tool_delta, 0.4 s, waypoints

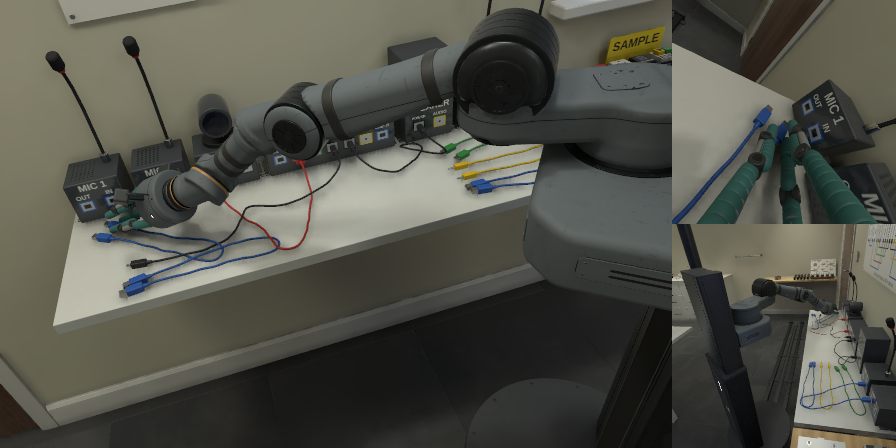R -519 606 821, -85 45 29, -42 -89 14, 20. Base. Camera 1389, -7 63 78, 99 11 0

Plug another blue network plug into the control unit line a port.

R503519478500498501489 B500500500
